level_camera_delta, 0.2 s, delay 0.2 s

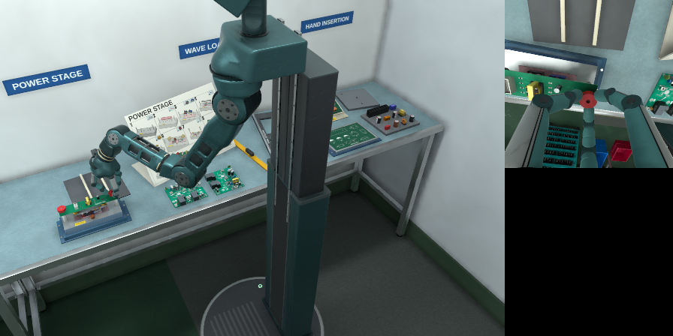R -510 1031 1164, 1 100 0, 99 -1 13, 22, tips 0 -20 152, 16 9 152, -16 9 152. Base. Camera 1145, 0 62 78, 100 1 0

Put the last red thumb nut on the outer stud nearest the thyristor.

R500499500500500500511t500495500i505503500m496502501 B500500500
